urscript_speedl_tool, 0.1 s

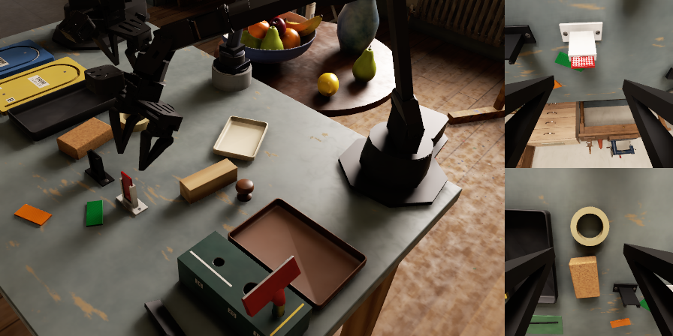R -235 499 882, 3 100 4, 79 0 -62, 66. L -182 528 633, -31 86 -39, 68 -9 -73, 66. Camera 641, 3 65 76, 100 -5 0

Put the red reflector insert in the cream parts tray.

speedl(in_tool([0.000, 0.000, 0.000, 0.00, 0.00, 0.00]), a=5) # right
rq_move(0) # right
speedl(in_tool([0.000, 0.000, 0.000, 0.00, 0.00, 0.00]), a=5) # left
rq_move(7) # left
